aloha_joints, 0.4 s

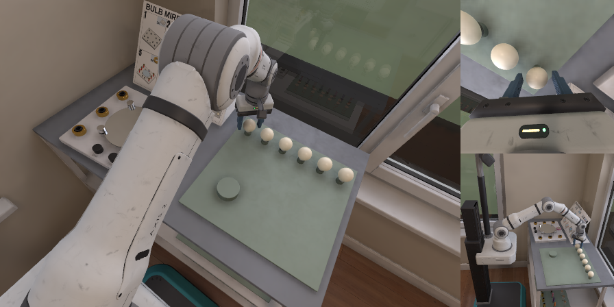R joints -9 57 72 0 51 -37, 721 104 55, 0 0 -100, -72 70 0, 61. Torso joints 480. Base. Camera 205 -106 671, 50 26 -82, 56 -82 8
[-0.156, 1.003, 1.252, -0.001, 0.882, -0.640, 0.55, 0.480, 0.000, 0.000, 0.000]

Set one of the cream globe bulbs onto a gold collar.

[-0.156, 1.003, 1.250, -0.001, 0.884, -0.640, 0.06, 0.480, 0.000, 0.000, 0.000]
